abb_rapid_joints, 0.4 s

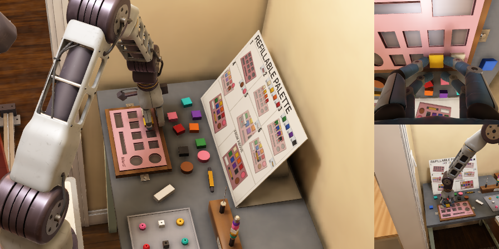R joints -55 45 105 -15 26 -21, 627 455 35, 14 1 -99, 1 100 1, 27, tips 18 -22 146, 18 21 146, -18 16 145, -18 -15 145. Torso joints 416. Base. Camera 373 -773 1401, 19 65 -74, 98 -21 6
MoveAbsJ [-55.4,44.7,105.0,-14.6,26.2,-21.3], vmax, fine, tool0;
g_MoveTo 27.0;
Set_thumb [18.4,-22.3,146.3];
Set_index [18.4,20.8,146.0];
Set_middle [-18.4,15.7,145.0];
Set_ring [-18.4,-15.2,145.1];
Set_torso [415.8];
Set_base [0.0,0.0,0.0];

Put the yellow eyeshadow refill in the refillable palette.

MoveAbsJ [-55.4,44.8,105.0,-14.6,26.2,-21.2], vmax, fine, tool0;
g_MoveTo 34.6;
Set_thumb [18.4,-22.8,146.6];
Set_index [18.4,28.3,147.0];
Set_middle [-18.4,17.6,145.5];
Set_ring [-18.4,-16.6,145.2];
Set_base [0.0,-0.1,0.0];
